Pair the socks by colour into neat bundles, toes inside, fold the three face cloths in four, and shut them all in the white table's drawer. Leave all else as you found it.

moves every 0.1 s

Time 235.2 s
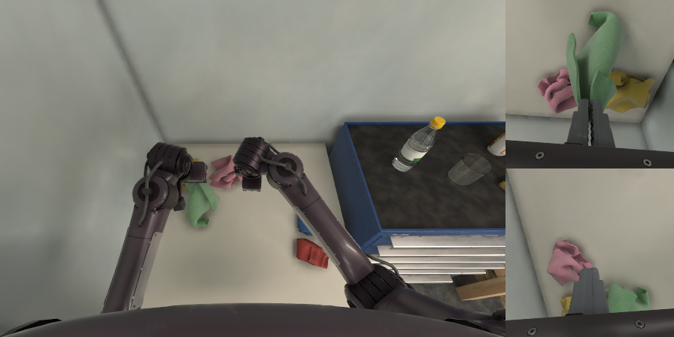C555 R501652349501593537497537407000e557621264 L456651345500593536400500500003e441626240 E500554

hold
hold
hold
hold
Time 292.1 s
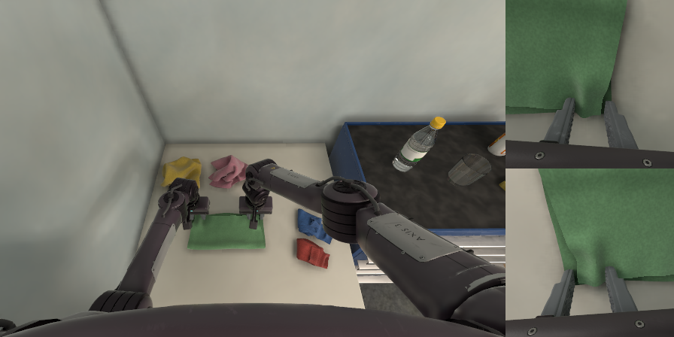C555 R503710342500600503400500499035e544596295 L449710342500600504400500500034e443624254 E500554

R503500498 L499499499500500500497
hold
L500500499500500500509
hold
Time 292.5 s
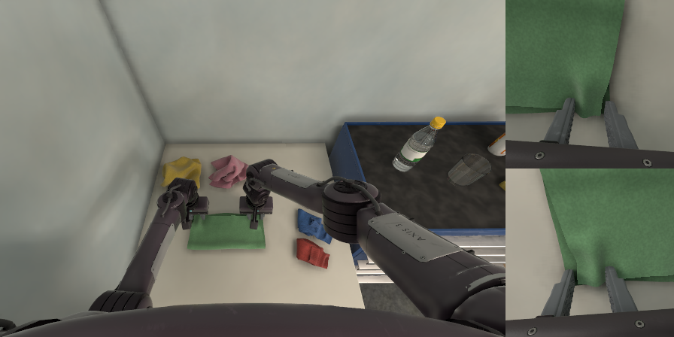C555 R504710342500600503400500499035e544596295 L449710342500600504400500499031e443624254 E500554

hold
L501499499
hold
hold
hold
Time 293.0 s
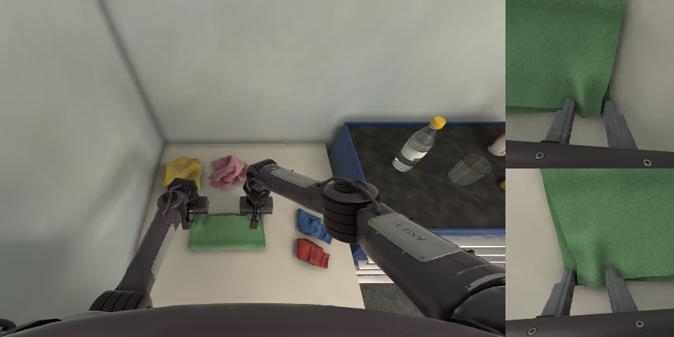C555 R504710342500600503400500499035e544596295 L449710342500600504400500499033e443624254 E500554

R501492498 L501491500500500501500
R501483498 L501482500
R501480499 L501480500
R501481498501500500500 L502483499
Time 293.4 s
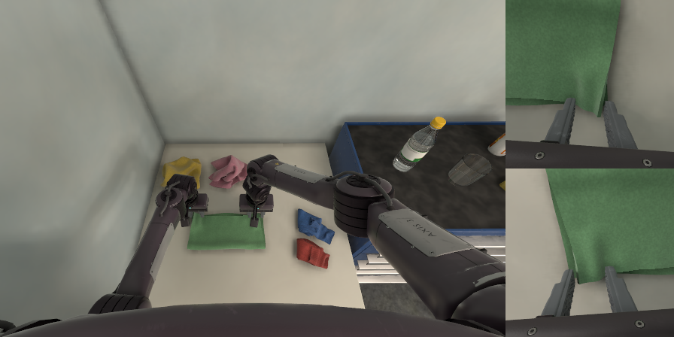C555 R504705342500600503400500499035e550595297 L449704342500600504400500499033e443624252 E500554

R503482498 L502488499
R506483498502500500500 L502491498501500500500
R512484496503500500500 L503492497
R518484495503500500500 L504493495501500501503
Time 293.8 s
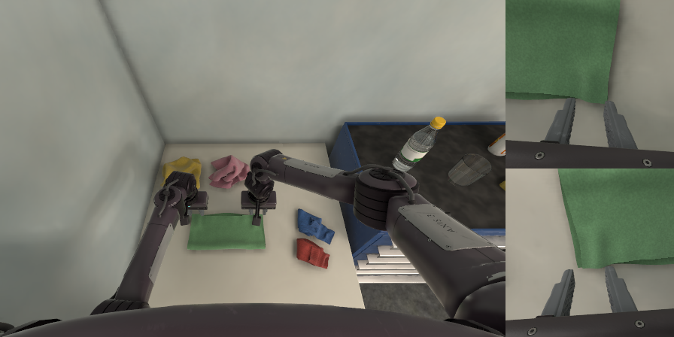C555 R506698341500600507400500499035e560592299 L450700341500600504400500499033e444625250 E500554

R525485494503500500500 L505493494
R529486492502500500500e535491499 L505494492500500500500
R534486490502500500500e538490497 L506495492
R538486490503500500500e541490492 L507496490
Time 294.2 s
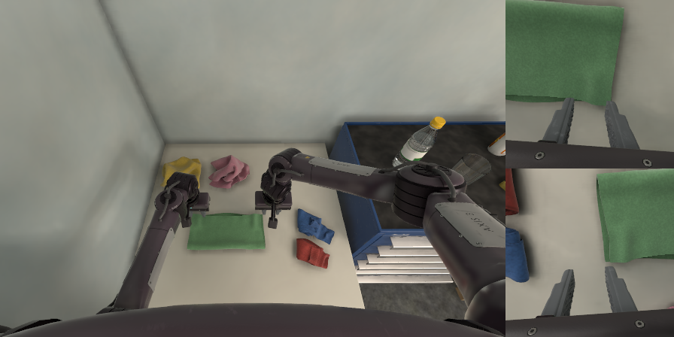C555 R518691339500599511400500499035e577589298 L452698339499600505400499499036e443626247 E500554

R543488489503500500500e543489488 L508497489501500500500
R542489489502500500500 L508498490
R526493493 L504499493
R508497497 L501499497
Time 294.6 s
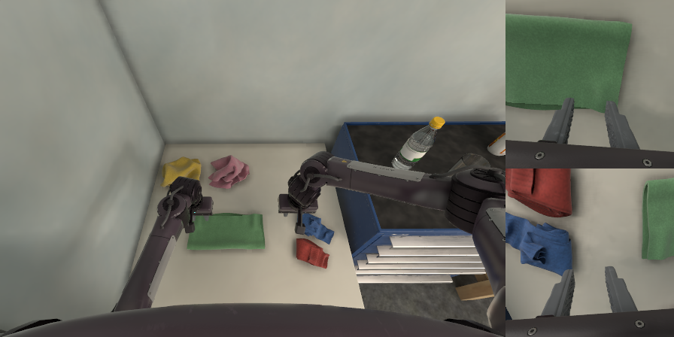C555 R534687335500599514400500500035e593585293 L454697335499600506400499499036e442626244 E500554

R499500499500500500500
hold
hold
hold
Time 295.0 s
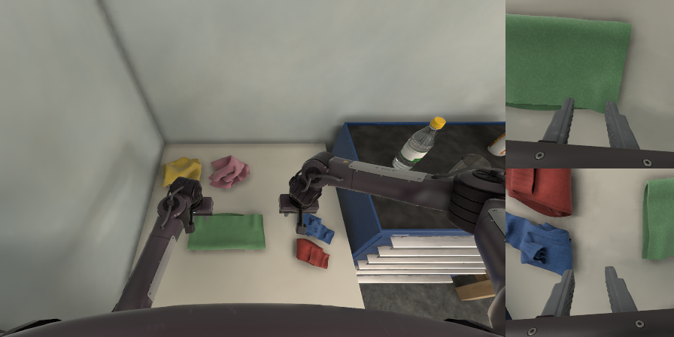C555 R535687335500599514400500500035e594585292 L455697335499600506400499499036e443626243 E500554

hold
hold
L499500499
hold
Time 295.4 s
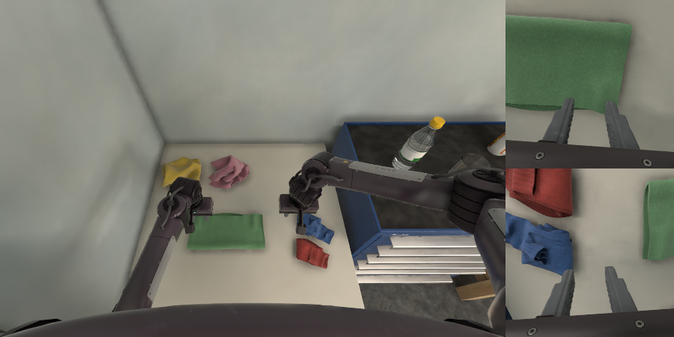C555 R534687335500599514400500500035e593585293 L454697335499600506400499499036e443626243 E500554

L499499499
hold
hold
L511504496499500500500
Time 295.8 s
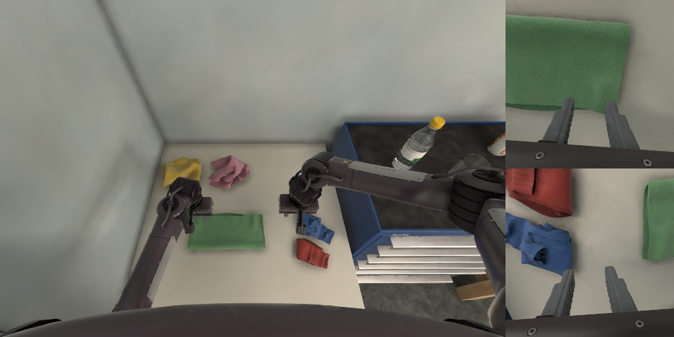C555 R534687335500599514400500500035e593585293 L455698335499600505400499499036e443626243 E500554

L523508493499500500503
L527509492499500500500
L526509492498500500500
L526510492498500500500
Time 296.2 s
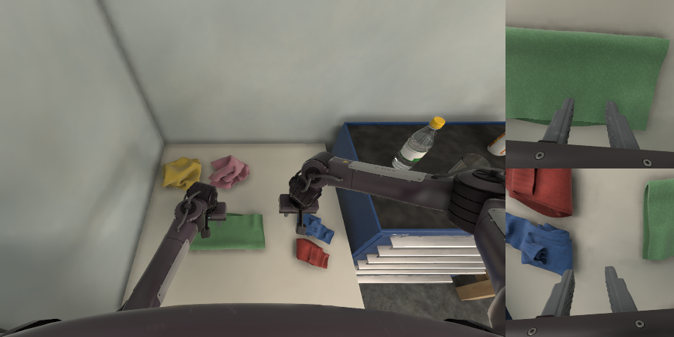C555 R534687335500599514400500500035e593585293 L466702332499600503400499499038e445626244 E500554

L526509492499500500504
L526509492499500500500
L524508493498500500500
L515505495
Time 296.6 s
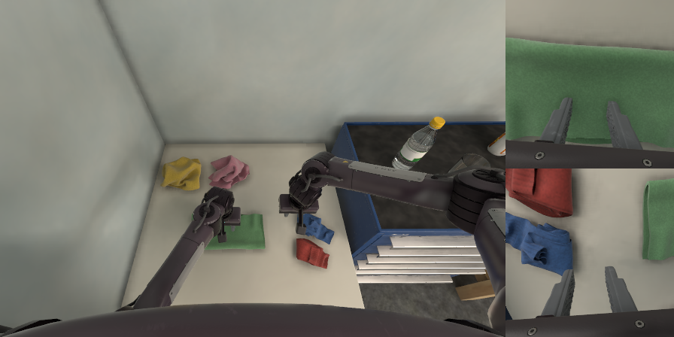C555 R534687335500599514400500500035e593585293 L477706329499600500400499500040e448626246 E500554

hold
hold
R499499499
hold
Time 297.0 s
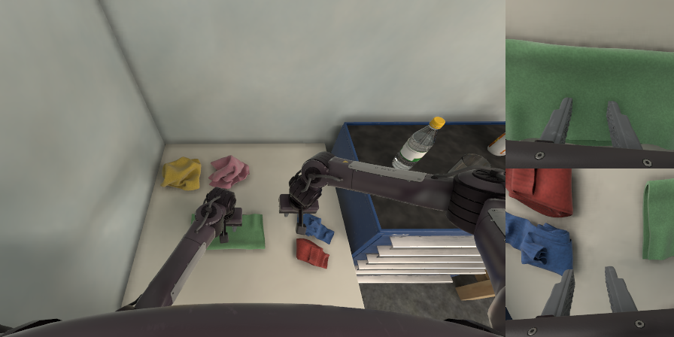C555 R534687335500599514400500500035e593585293 L478706329499600500400499500040e448626247 E500554

hold
hold
L499499500
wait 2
L499500499
hold
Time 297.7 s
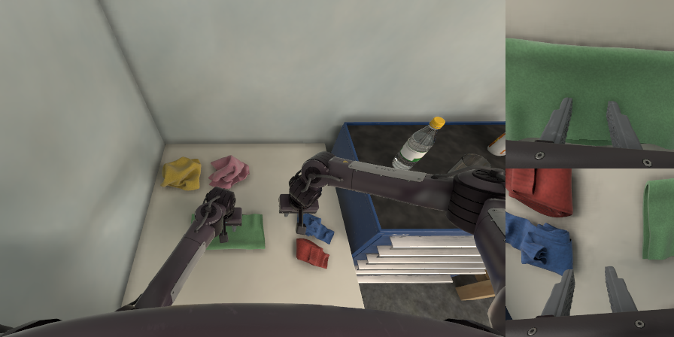C555 R534687335500599514400500500035e593585293 L477706329499600500400499500040e448626247 E500554

L499504499
L499511499
L500512499
L500506499
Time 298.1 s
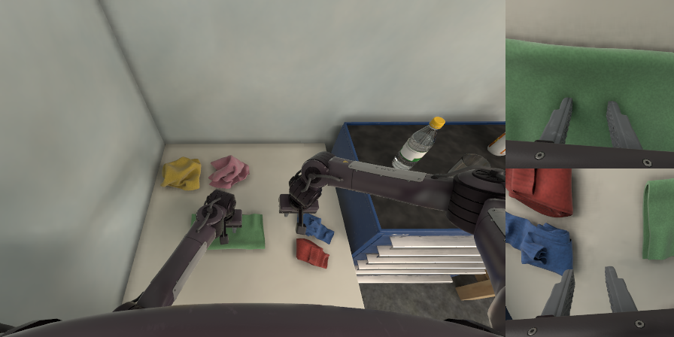C555 R534687335500599514400500500035e593585293 L477710329499600500400499500039e449625248 E500554

hold
hold
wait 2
L500502499
hold
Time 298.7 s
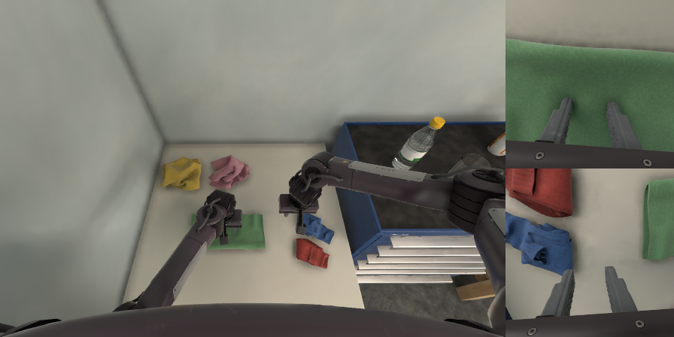C555 R534687335500599514400500500035e593585293 L477711329499600500400499500039e449625248 E500554

hold
L499502499
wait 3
L500502499500500500493
hold
hold
